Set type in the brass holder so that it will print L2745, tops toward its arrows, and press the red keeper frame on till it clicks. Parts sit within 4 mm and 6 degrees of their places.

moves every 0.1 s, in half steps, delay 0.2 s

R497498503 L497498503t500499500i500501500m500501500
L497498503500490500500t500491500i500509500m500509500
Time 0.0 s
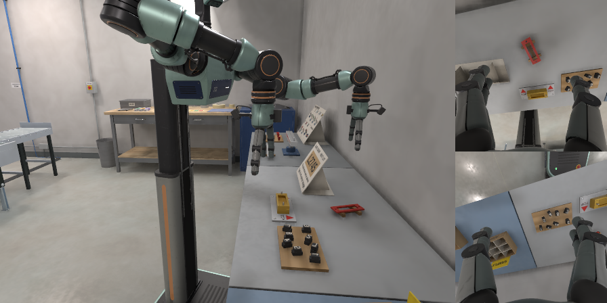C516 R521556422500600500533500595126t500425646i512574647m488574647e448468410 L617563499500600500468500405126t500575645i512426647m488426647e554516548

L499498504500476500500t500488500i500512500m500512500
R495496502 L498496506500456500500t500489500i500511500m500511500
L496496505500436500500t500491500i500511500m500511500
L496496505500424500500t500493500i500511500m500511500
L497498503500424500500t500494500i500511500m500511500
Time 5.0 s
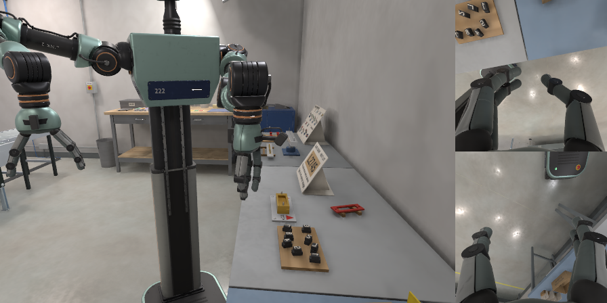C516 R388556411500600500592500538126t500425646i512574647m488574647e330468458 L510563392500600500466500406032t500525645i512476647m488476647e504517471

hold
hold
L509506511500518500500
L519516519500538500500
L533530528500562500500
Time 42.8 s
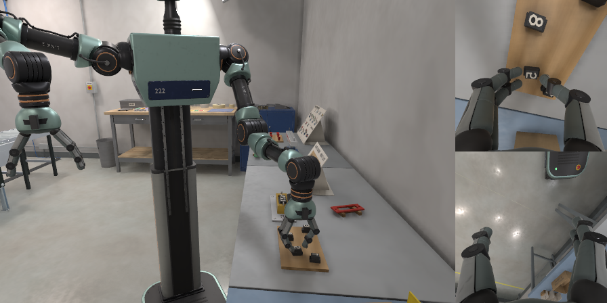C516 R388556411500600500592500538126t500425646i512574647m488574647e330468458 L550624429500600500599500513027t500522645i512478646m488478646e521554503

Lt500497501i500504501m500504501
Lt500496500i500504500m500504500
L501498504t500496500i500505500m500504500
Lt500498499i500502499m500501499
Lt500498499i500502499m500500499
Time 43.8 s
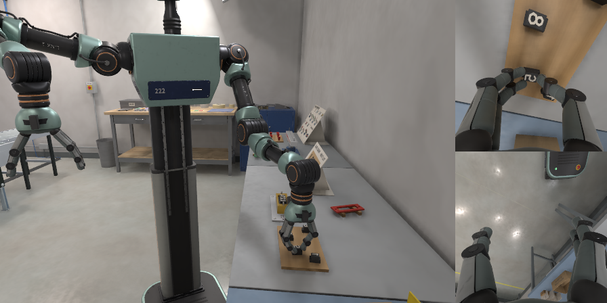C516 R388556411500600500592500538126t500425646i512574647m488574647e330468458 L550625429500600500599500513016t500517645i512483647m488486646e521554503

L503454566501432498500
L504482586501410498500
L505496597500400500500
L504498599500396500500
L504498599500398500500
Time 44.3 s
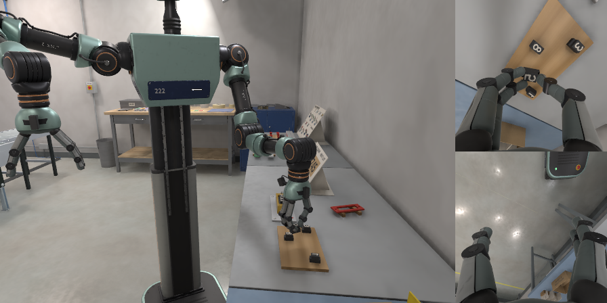C516 R388556411500600500592499538126t500425646i512574647m488574647e330468458 L551613441501600499584499555015t500517646i512482647m488487646e519561515

L504498599498396499500
L504498599499396497500
L504498599498396499500i500506498
L504498594498400499500
L504500594498400499500
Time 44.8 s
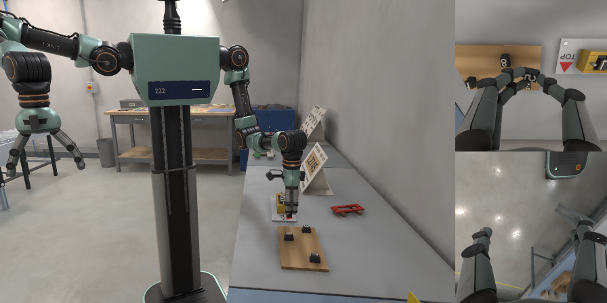C516 R388556411500600500592500538126t500425646i512574647m488574647e330468458 L552612466503600500506500600015t500517646i512482647m488487646e521567540

L503500590498404499500
L504498588496404499500
L504498586496408499500
L504498588496408499500
L502498585496412499500
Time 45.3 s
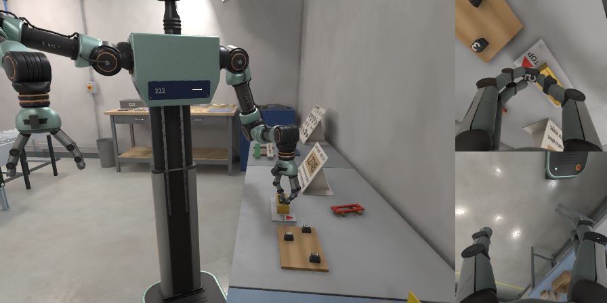C516 R388556411500600500592500538126t500425646i512574647m488574647e330468458 L553612490505600500427503568015t500517646i512483647m488487646e530562566

L502500581496418499500
L502506575497434501500
L503510560497460501500
L502510539498482499500
L500504519500494500500
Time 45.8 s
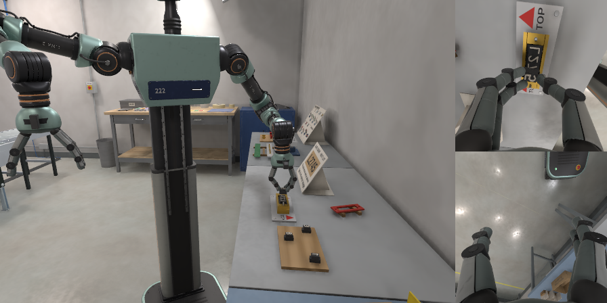C516 R388556412500600500592500538126t500425646i512574647m488574647e330468458 L554613511505600501400505501015t500517646i512483647m488487646e546542589

hold
hold
hold
L499502502500502500500
L501504503501504503500
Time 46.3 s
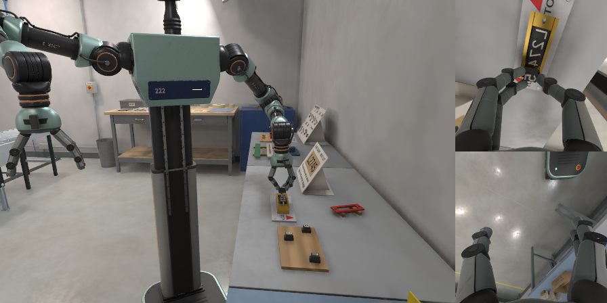C516 R388556411500600500592500538126t500425646i512574647m488574647e330468458 L554614516505600501400505493015t500517646i512483647m488487646e550535593

L501506503501504504500
L501508503
L501510503
L499510502
L499510504
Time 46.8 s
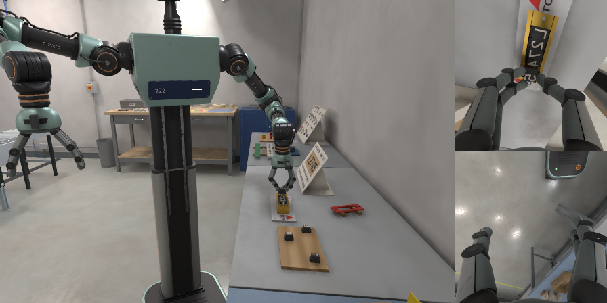C516 R388556411500600500592500538126t500425646i512574647m488574647e330468458 L554615516503600501400503496015t500517646i512483647m488487646e550536592

L499510504
L499510502
L499510502
L499510502
L499510502
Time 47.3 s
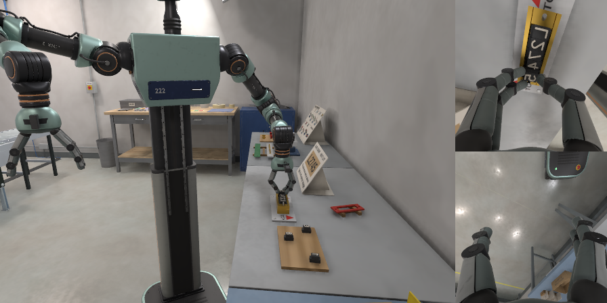C516 R388556411500600500592500538126t500425646i512574647m488574647e330468458 L554618516503600501400503495015t500517646i512483647m488487646e546539592

L499508502
hold
L499500502
hold
hold
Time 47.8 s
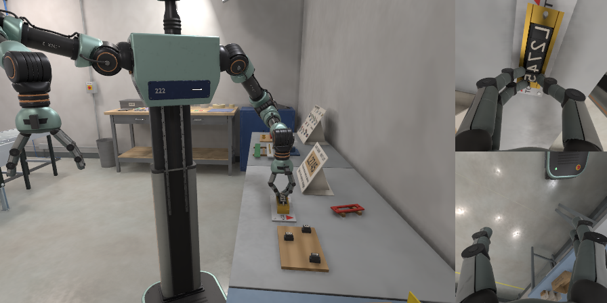C516 R388556411500600500592500538126t500425646i512574647m488574647e330468458 L554621516503600501400503496015t500517646i512483647m488487646e544541592

L499500502500504500500t500499500i500503499
L499500502500508500500t500499500i500501500
Lt500501500i500499500m500498500
L501500503500504500500t500503500i500497500m500497500
Lt500505500i500496500m500495500
Lt500508500i500494499m500492500
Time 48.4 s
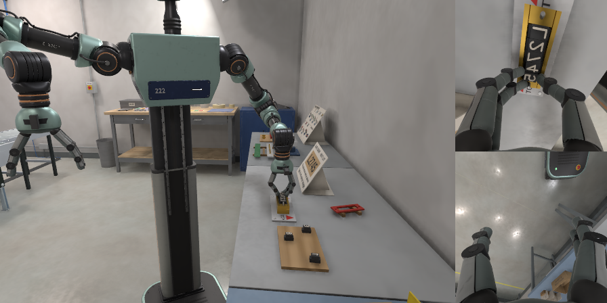C516 R388556411500600500592500538126t500425646i512574647m488574647e330468458 L554621516503600501400503499016t500517646i512481648m488486646e544541592

L499498502t500508500i500497499
Lt500507500
Lt500502500m500497501
L499496502i500499500m500497500
L499478502
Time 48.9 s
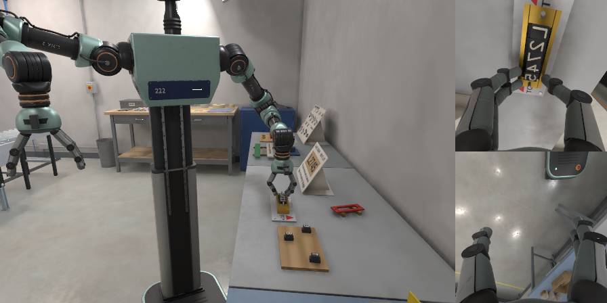C516 R388556411500600500592500538126t500425646i512574647m488574647e330468458 L554621516503600501400503500031t500526645i512477646m488478646e544541592

L504462501500502500500t500502500i500496500m500496500
L527462495500518500500i500497500
L554474489501538503500t500504500i500495500m500495500
L580486481501556503500t500504500
L597498476501566503500t500504500i500496500m500496500
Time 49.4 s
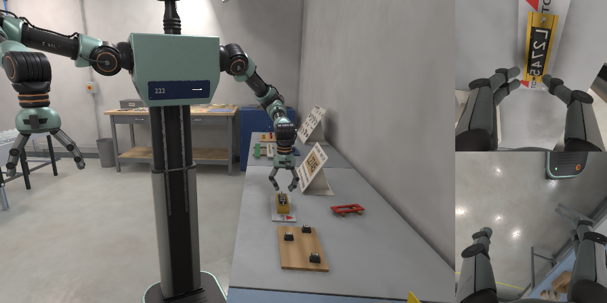C516 R388556412500600500592500538126t500425646i512574647m488574647e330468458 L558614515503600501400503509036t500527645i512474647m488474646e552535591

L601504476499570502500t500504500i500496500m500496500
L601504476499570502500t500504500i500496500m500496500
L601502476500572500500t500505500i500495500m500495500
L597502476500572500500m500496500
L601504476500574500500t500505500i500495500m500495500
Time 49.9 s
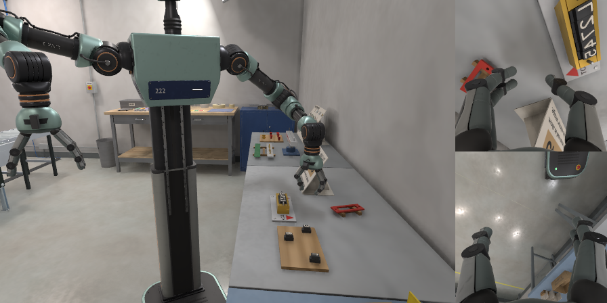C516 R388556411500600500592500538126t500425646i512574647m488574647e330468458 L583614508501600501422500563048t500533645i512468647m488469646e563530582

L601506476500570500500i500496500m500496500
L599518477500560500500t500504500i500496500m500495500
L589530480500548500500i500497500
L565536484500528500500
L539532490499512497500
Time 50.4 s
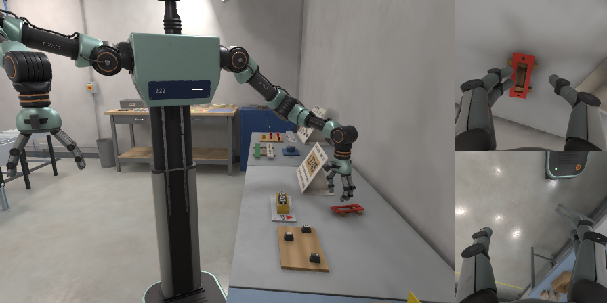C516 R388556411500600500592500538126t500425646i512574647m488574647e330468458 L609617502500600500471500596059t500539645i512463647m488462646e564539566

L516520497
hold
L499498504501500498500
hold
L499500502
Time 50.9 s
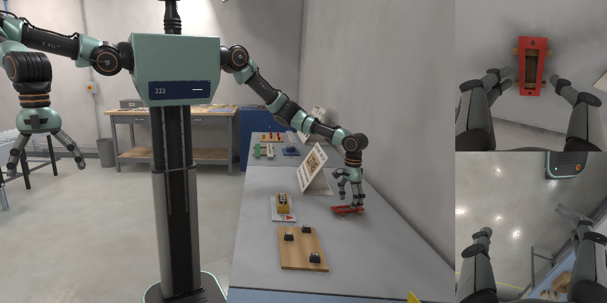C516 R388556411500600500592500538126t500425646i512574647m488574647e330468458 L617623499500600500480500598062t500540645i512461647m488461646e563544554

L498512499t500496500i500503500m500503500
L498522499t500497500
L497528501t500497500
L497526501t500493499i500506499m500506500
L497516501t500493500i500507500m500507500
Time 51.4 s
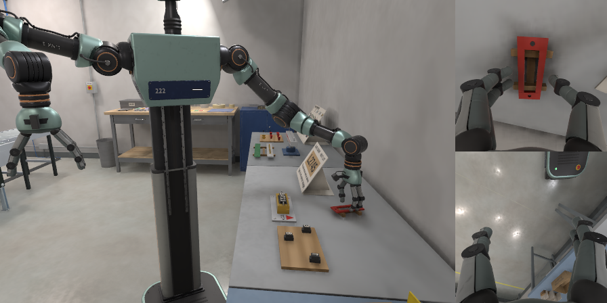C516 R388556411500600500592500538126t500425646i512574647m488574647e330468458 L617626499500600500479500598057t500537645i512463647m488463646e562545553

Lt500495500i500505500m500510500
Lt500496500i500504500m500505500
Lt500496500i500504500m500505500
Lt500499500i500500501m500501500
Lt500495499i500504499m500505499
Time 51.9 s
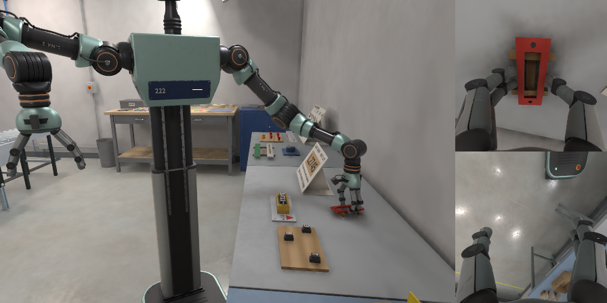C516 R388556411500600500592500538126t500425646i512574647m488574647e330468458 L617629499500600500480500598043t500531645i512470646m488471647e561546551

Lt500489497i500508498m500509498
L499496502t500486496i500511497m500512497
L499478502
L495456502500498500500t500486496i500510498
L477434505500484500500t500486497
L451430508500468500500
L418452512500450500500
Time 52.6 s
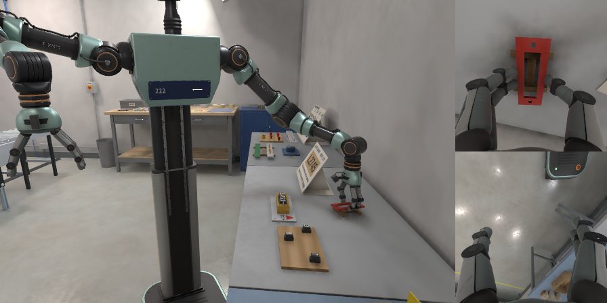C516 R388556411500600500592500538126t500425646i512574647m488574647e330468458 L616625499500600500479500598041t500530645i512471646m488472646e562544554

L393478516499436502500
L382494517499428502500
L380498516499424502500
L374500516499420502500
L369500518499416502500
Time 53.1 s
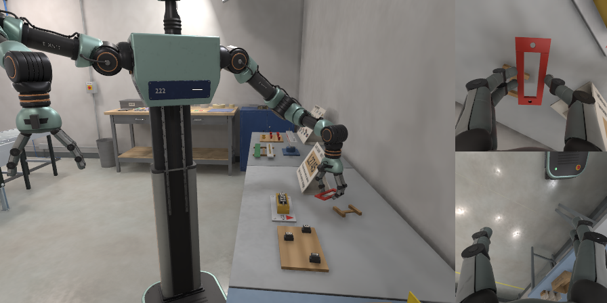C516 R388556412500600500592500538126t500425646i512574647m488574647e330468458 L595615502501600500438500578041t500529645i512471646m488471646e562538573

L373500518499422502500
L387504516500436500500
L409508513500454500500
L434512509499476502500
L462510506501492503500
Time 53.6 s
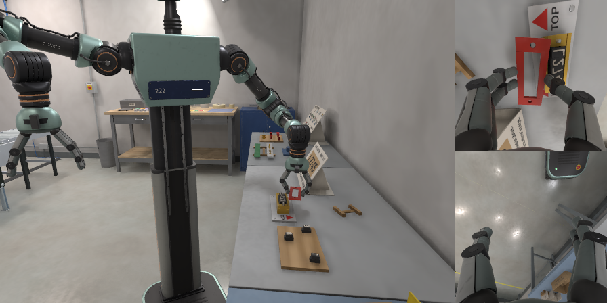C516 R388556411500600500592500538126t500425646i512574647m488574647e330468458 L566616506501600500404501527041t500529645i512471646m488471646e551542584

L484504503
L497500501
hold
hold
L501500503
